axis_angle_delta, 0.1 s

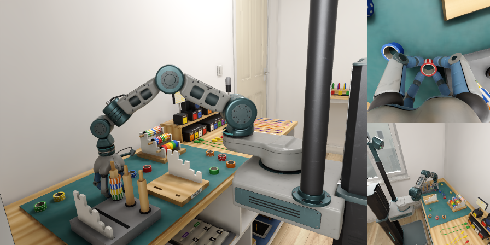R 584 310 811, 0 0 -100, -49 87 0, 36, tips 0 -28 157, 27 0 157, 0 27 157, -28 0 157. Base. Camera -181 799 1294, 61 -75 -26, -78 -62 -7

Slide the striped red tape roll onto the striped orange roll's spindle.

position: 0.0 0.0 0.5; gripper: 2.1; thumb: 0.0 0.6 -0.2; index: -1.2 0.0 -0.4; middle: 0.0 -1.1 -0.5; ring: 1.1 0.0 -0.4
base: 0.0 0.0 0.0
